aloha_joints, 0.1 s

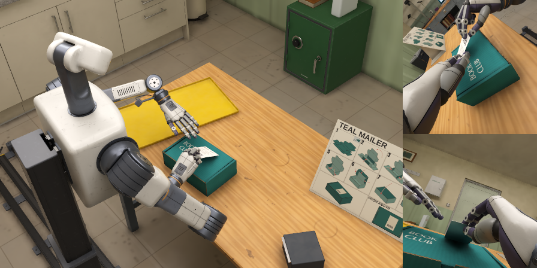R joints 33 14 -106 86 -77 -83 130, 441 90 133, 82 42 -39, 45 -5 89, 0, tips 15 43 124, 24 52 125, 7 55 124, -10 43 56, -22 42 51. L joints 12 43 -16 90 86 -74 -75, 468 270 101, 5 -13 -99, -17 98 -14, 30, tips 55 -104 74, 27 -144 97, 4 -154 102, -18 -145 98, -40 -123 85. Torso joints 838. Base. Camera -227 -1106 1500, 37 63 -68, 83 -56 -6
[0.202, 0.748, -0.287, 1.570, 1.509, -1.286, -1.306, 0.31, 0.055, -0.104, 0.074, 0.027, -0.144, 0.097, 0.004, -0.154, 0.102, -0.018, -0.145, 0.098, -0.040, -0.123, 0.085, 0.584, 0.239, -1.850, 1.498, -1.337, -1.443, 2.265, 0.00, 0.015, 0.043, 0.124, 0.024, 0.052, 0.125, 0.007, 0.055, 0.124, -0.010, 0.043, 0.056, -0.022, 0.042, 0.051, 0.838, 0.000, 0.000, 0.000]

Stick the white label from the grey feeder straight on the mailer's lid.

[0.201, 0.748, -0.287, 1.569, 1.510, -1.286, -1.307, 0.31, 0.055, -0.104, 0.074, 0.027, -0.143, 0.097, 0.004, -0.153, 0.102, -0.018, -0.145, 0.097, -0.040, -0.123, 0.085, 0.569, 0.229, -1.855, 1.467, -1.350, -1.448, 2.284, 0.00, 0.017, 0.057, 0.119, 0.022, 0.044, 0.121, 0.006, 0.049, 0.121, -0.010, 0.043, 0.056, -0.022, 0.042, 0.051, 0.838, 0.000, 0.000, 0.000]
